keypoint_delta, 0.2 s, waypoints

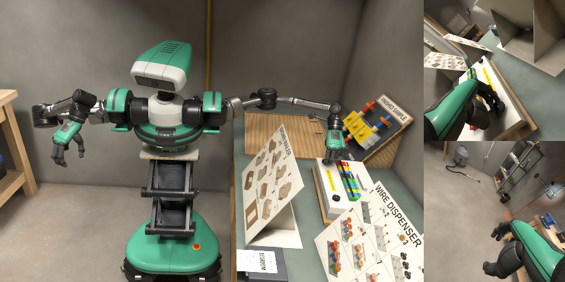R -485 619 944, 1 100 0, -57 0 -82, 55, tips 15 12 124, 24 82 125, 6 82 125, -10 41 66, -21 39 60. L 523 729 1142, 1 100 -2, 20 2 98, 2, tips 4 -42 120, 24 -64 125, 6 -54 123, -10 -43 56, -22 -41 51. Base. Camera 826, 1 49 87, 100 -3 0

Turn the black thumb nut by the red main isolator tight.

R498500500500501501500501501t500500500i500500500m500500500r499500499l500500500 L495498500500501496495501507t512494499i499511497m500501499r500500500l500500500 B500500500
